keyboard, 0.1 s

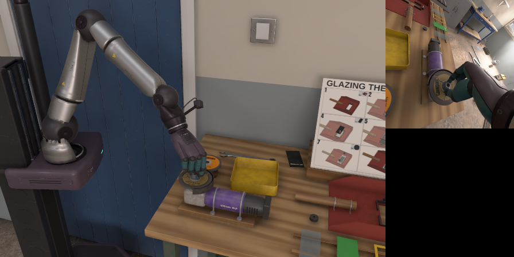R -4 618 880, -1 100 1, 62 1 -78, 3, tips 15 34 124, 15 62 124, 7 43 64, -9 41 57, -21 41 51. Base. Camera 735, -1 47 88, 100 2 0

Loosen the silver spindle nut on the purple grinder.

> q6 x3
